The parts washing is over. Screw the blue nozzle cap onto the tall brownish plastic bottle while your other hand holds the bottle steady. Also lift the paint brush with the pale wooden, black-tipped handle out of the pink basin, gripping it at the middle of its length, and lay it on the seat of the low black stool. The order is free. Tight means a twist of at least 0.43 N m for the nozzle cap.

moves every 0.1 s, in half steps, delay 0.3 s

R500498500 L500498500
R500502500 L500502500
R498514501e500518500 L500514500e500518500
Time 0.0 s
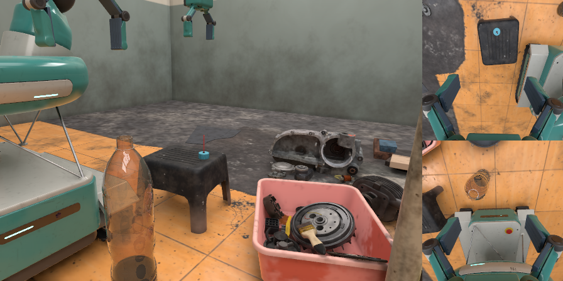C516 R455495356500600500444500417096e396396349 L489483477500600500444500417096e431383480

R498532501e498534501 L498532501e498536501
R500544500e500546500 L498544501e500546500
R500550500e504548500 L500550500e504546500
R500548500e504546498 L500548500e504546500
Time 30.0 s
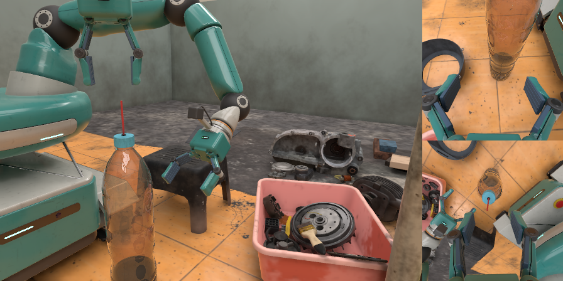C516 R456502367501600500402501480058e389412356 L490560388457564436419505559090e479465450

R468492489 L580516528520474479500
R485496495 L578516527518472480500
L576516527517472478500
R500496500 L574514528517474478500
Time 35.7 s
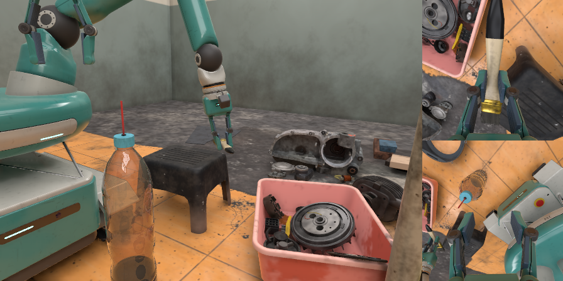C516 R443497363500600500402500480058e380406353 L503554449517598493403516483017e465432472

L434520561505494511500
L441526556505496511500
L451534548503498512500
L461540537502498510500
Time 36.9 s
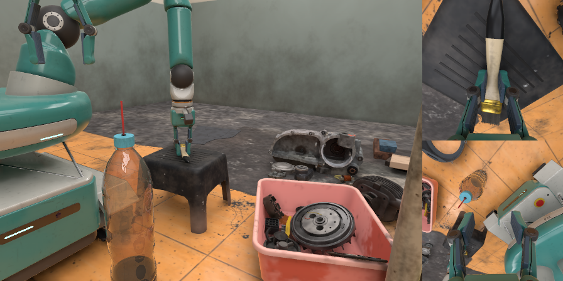C516 R443497363500600500402500480058e380406353 L476568474500600500403500477017e464440487

hold
hold
hold
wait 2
L500488500
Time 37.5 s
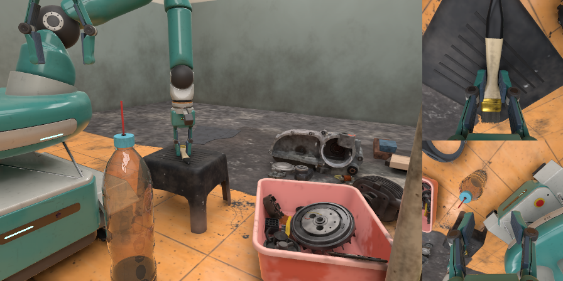C516 R443497363500600500402500480058e380406353 L476568474500600500403500477030e464440487

L500470500
L500448500
L502426499
L500418500
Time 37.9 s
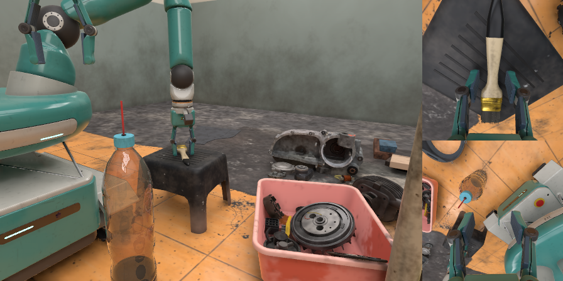C516 R443497363500600500402500480058e380406353 L476567474500600500403500477042e463438487

L500422500
L499436498
L499454498
L498472501
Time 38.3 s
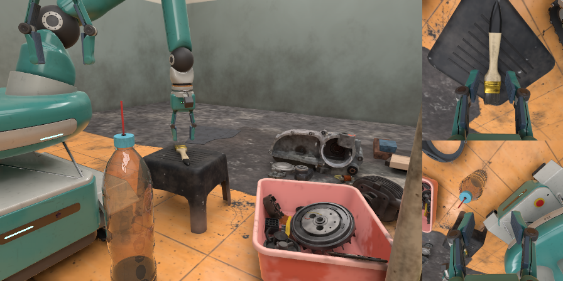C516 R443497363500600500402500480058e380406353 L476552474500600500403500477041e454424485

hold
L500496500
hold
hold
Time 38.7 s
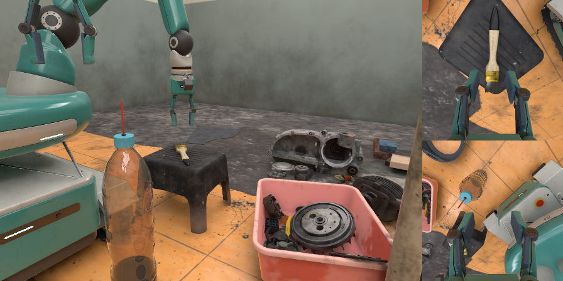C516 R443497363500600500402500480058e380406353 L476543474500600500403500477041e449419484

hold
hold
hold
hold
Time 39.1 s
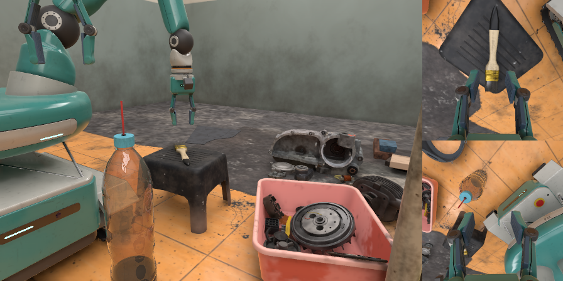C516 R443497363500600500402500480058e380406353 L476543474500600500403500477042e449419484

hold
hold
hold
hold
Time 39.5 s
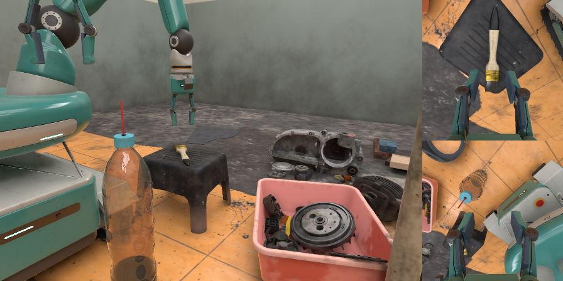C516 R443497363500600500402500480058e380406353 L476543474500600500403500477042e449419484

done
